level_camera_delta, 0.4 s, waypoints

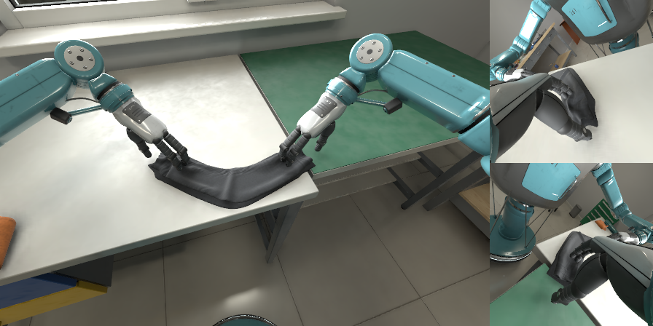R 140 366 316, -8 100 -5, -86 -9 -50, 83, tips 15 -2 124, 21 95 125, 4 96 125. L -190 366 300, 7 100 -4, -91 8 41, 83, tips 15 2 125, 21 -96 126, 4 -96 126. Base. Head 0 52. Camera 1194, 0 79 62, 100 0 0

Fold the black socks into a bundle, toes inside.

R496511497500502500485t500508500i500492500m500492500 L503512499500500500488t500495500i500506500m500508500 B500500500
